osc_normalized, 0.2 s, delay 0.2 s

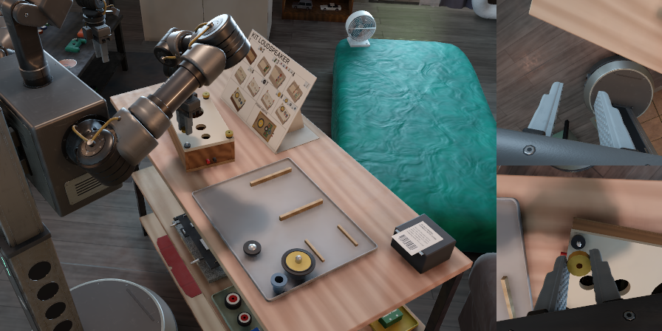R 431 -32 967, 0 0 -100, -6 100 0, 24. L 401 400 1052, 0 0 -100, -3 -100 0, 36. Base. Camera -285 -1124 1892, 51 57 -64, 75 -66 1

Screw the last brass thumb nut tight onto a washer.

[0.001, 0.000, -0.070, 0.000, 0.000, 0.000, 0.70, 0.000, 0.000, 0.000, 0.000, 0.000, 0.000, 0.34, 0.000, 0.000, 0.000]
